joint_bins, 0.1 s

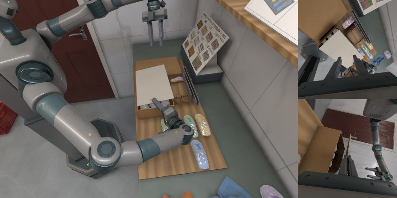R joints 58 66 -75 68 -13 90 -24, 553 -386 995, -7 99 -11, -10 10 99, 3. L joints 105 -8 -86 36 -61 93 -95, 694 -164 1189, -14 -37 -92, 61 -77 21, 48. Torso joints 721. Base. Camera 346 -866 1631, 22 61 -76, 90 -43 -8

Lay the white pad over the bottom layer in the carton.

129 129 128 130 124 126 126 0 128 128 128 128 128 128 128 95 128 128 128 128
